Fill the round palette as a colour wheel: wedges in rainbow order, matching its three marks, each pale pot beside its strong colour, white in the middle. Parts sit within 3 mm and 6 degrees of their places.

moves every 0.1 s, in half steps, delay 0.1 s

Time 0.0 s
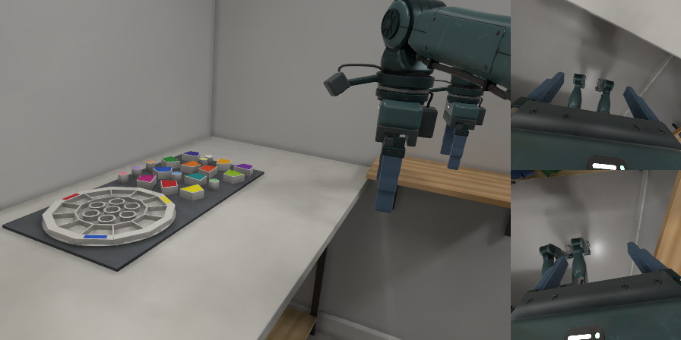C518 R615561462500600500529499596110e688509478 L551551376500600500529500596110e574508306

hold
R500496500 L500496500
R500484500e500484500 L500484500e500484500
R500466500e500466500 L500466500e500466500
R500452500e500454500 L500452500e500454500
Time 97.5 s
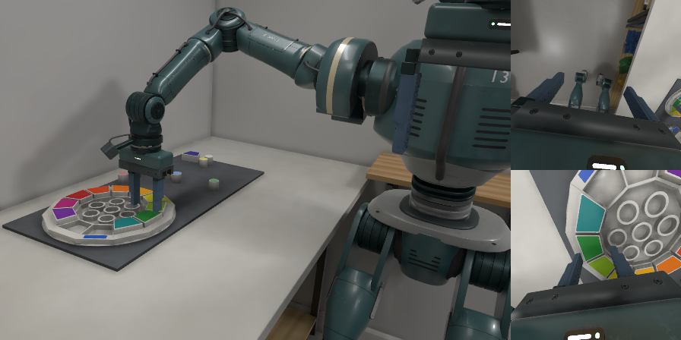C518 R448595454498600500412498547051e488499503 L554526333500600500414500552110e627483338

R492494619500532497500
R489498624500534500500
R489502624500534500500
R491502623501534498500
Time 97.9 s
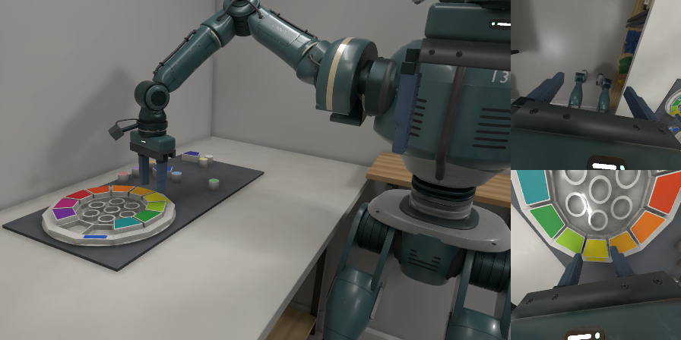C518 R446592477498600500424499565051e496490508 L554526333500600500414500552110e627483338

R491502623501534498500
R490500625501536498500
R489500624501534498500
R489502619501534498500
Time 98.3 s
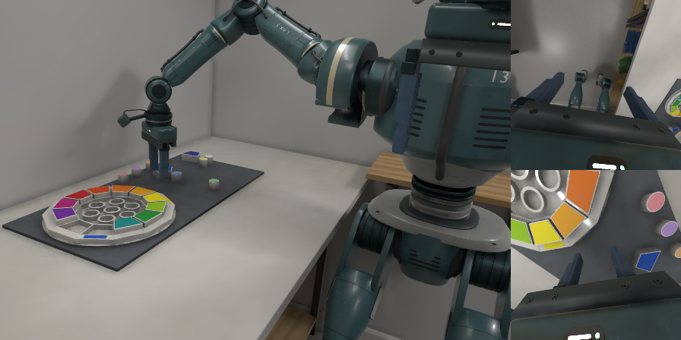C518 R445592504499600500443500582051e502490513 L554526333500600500414500552110e627483338

R491508611501530498500
R492514593500526500500
R494518562500518500500
R497518533
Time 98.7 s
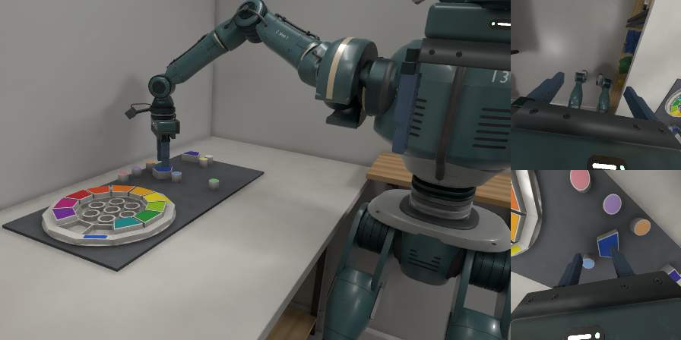C518 R443594527500600500462500593051e503496517 L554526333500600500414500552110e627483338

R498516512501502498500
R500510503
hold
hold
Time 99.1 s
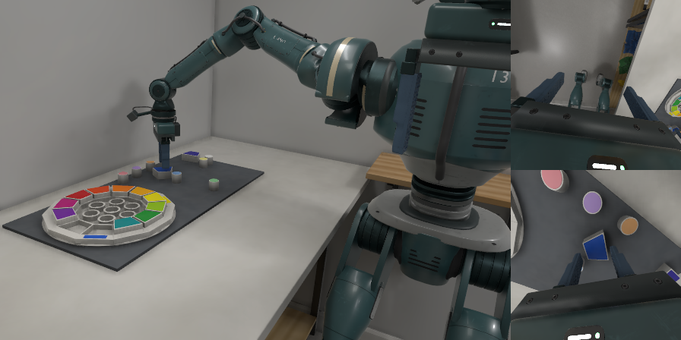C518 R442597531500600500466500594051e501499517 L554526333500600500414500552110e627483338

R500500500
hold
R500502500
R497512500
R496524499500502503500
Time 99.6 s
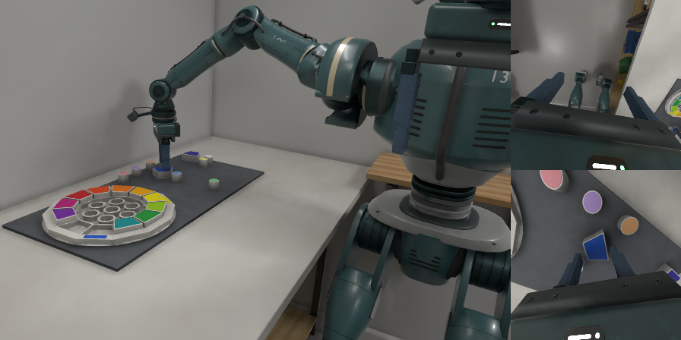C518 R442597531500600500466500594051e501499517 L554526333500600500414500552110e627483338

R496528499
R498522499500500500460
R500510500500500500460
R500502500500500500460
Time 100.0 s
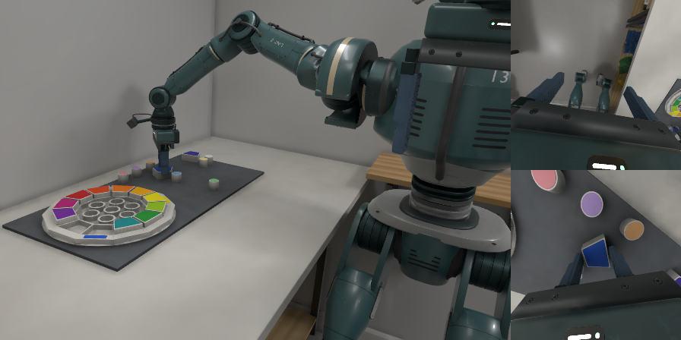C518 R442602531500600500467500594043e500502517 L554526333500600500414500552110e627483338

R500498500500500500490
R499498502500500500490
R499500502500500500490
R500500500
hold
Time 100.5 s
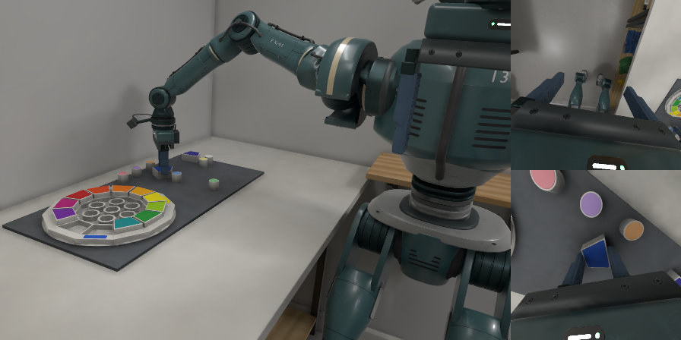C518 R442602531500600500467500594041e499502517 L554526333500600500414500552110e627483338

hold
hold
R502480501
R500460500500498500500e510472497
R499452489500490500500
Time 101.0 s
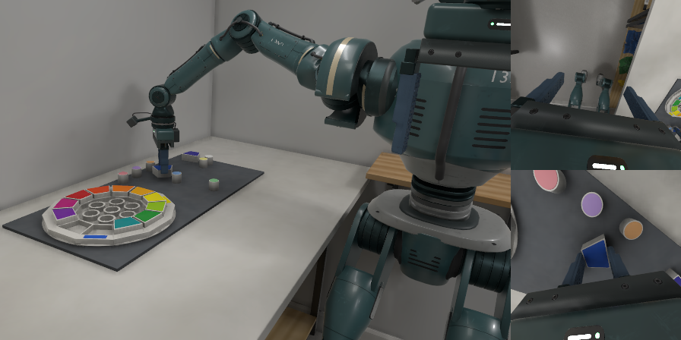C518 R442600531500600500467500594041e500501517 L554526333500600500414500552110e627483338

R497456472500476500500
R493468448497456500500
R490480429496438502500
R487492413496426502500
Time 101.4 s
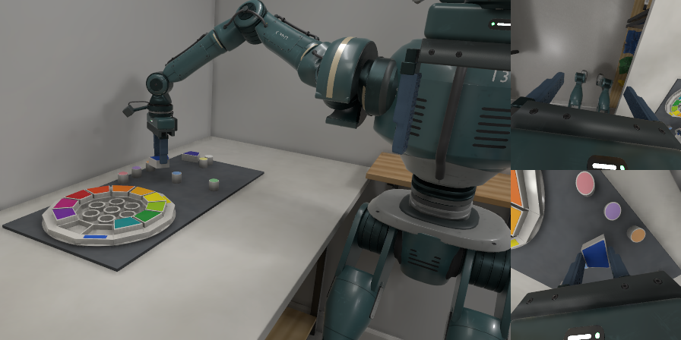C518 R441592523500600499446501584041e502495517 L554526333500600500414500552110e627483338

R487496408496420502500
R487498403495418503500
R487500403495418503500
R486500405495418503500
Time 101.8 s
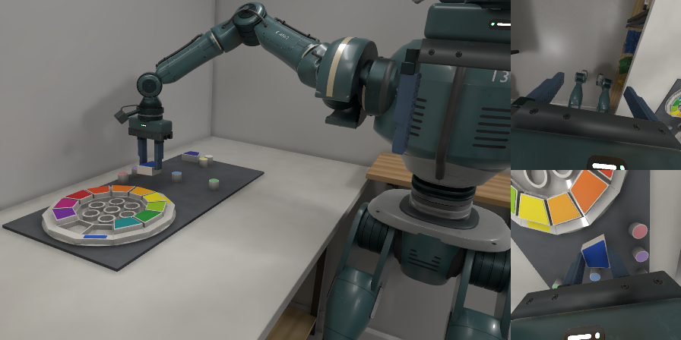C518 R438591504499600496409501541041e501497516 L554526333500600500414500552110e627483338

R486500405496418505500
R488498406495418506500
R488498406495418506500
R486498405495418506500
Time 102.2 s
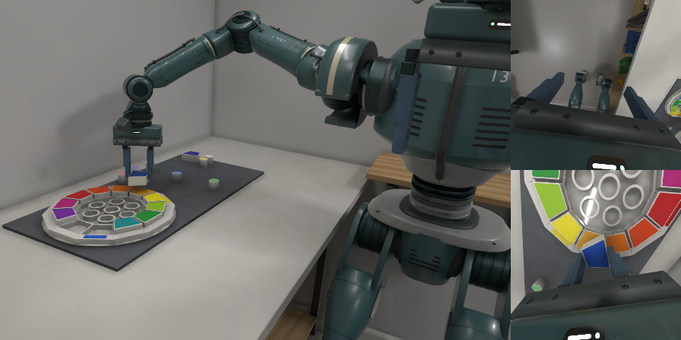C518 R435591484500600493402499482041e497502515 L554526333500600500414500552110e627483338

R486500405495418506500
R486500405495420509500
R488498406495420509500
R488498406495418509500
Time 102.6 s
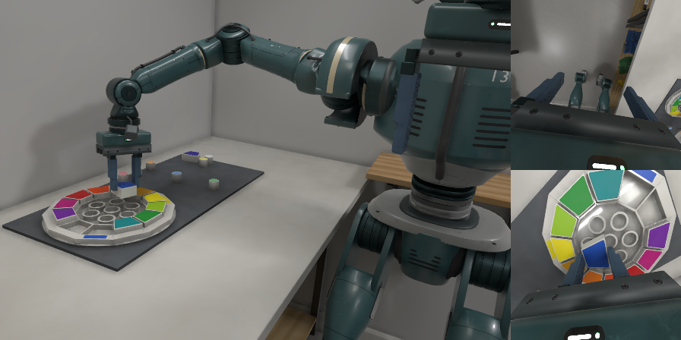C518 R433591464500600491428493431041e491509510 L554526333500600500414500552110e627483338

R485498406495418509500
R487502408495420509500
R487504410497424510500
R489512427497438510500
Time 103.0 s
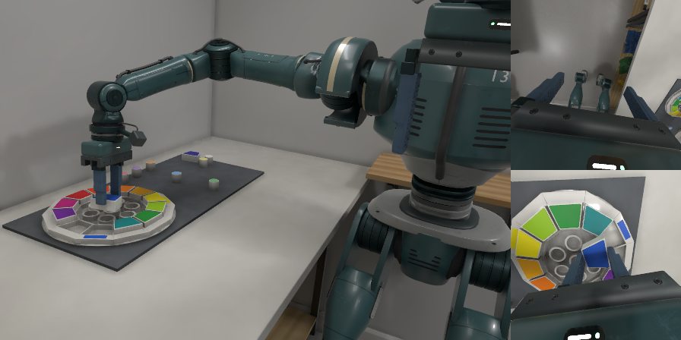C518 R430591445501599488479489403041e484519502 L554526333500600500414500552110e627483338

R493520448497456508500
R497522472498476503500
R499518489499490502500
R500514500
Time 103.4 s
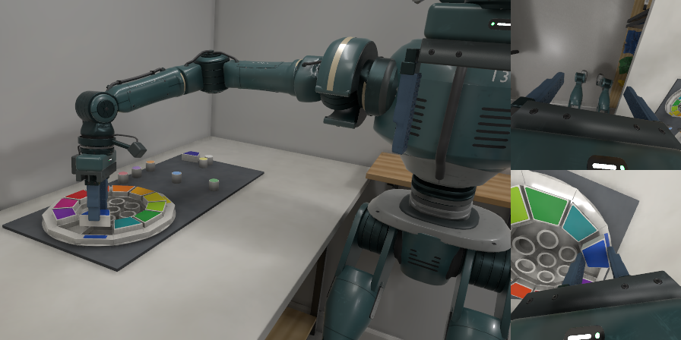C518 R429595435500599487508487401041e480526495 L554526333500600500414500552110e627483338

R500510503
hold
R500500500
hold
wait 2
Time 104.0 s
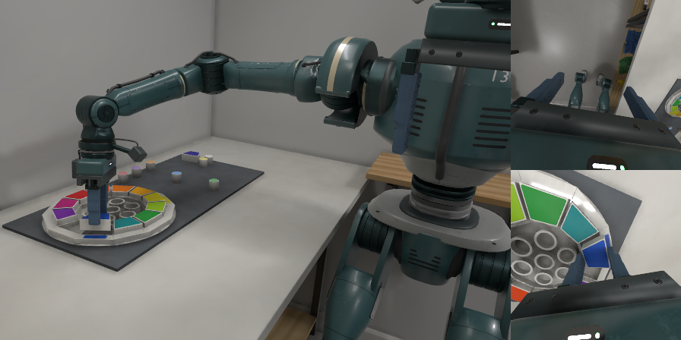C518 R429597435500599487508487401041e479526495 L554526333500600500414500552110e627483338

R500502503501500498500
R502504504
R502508504
R500510503
R499508504502502501500
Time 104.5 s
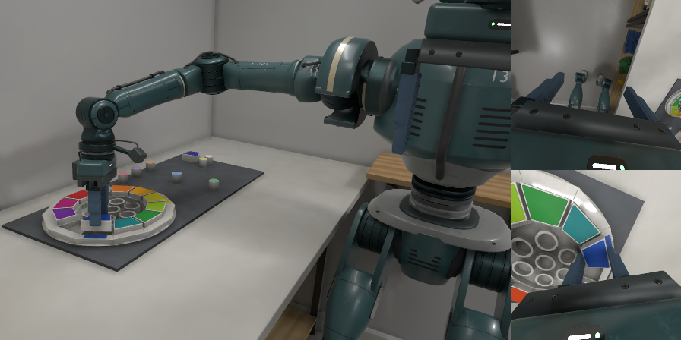C518 R429598436501599487508487401041e479526495 L554526333500600500414500552110e627483338

R499506507504500501500
R500508503516500502500
R500514497526500503500
R500526497522500502500
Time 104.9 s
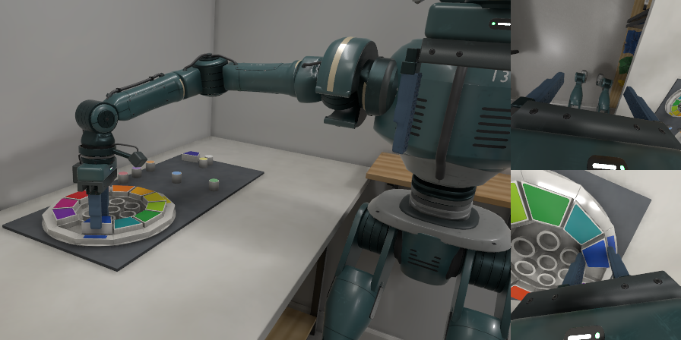C518 R429600437500600495508495400041e479528494 L554526333500600500414500552110e627483338

R500534497
R500532500
R500526500
hold
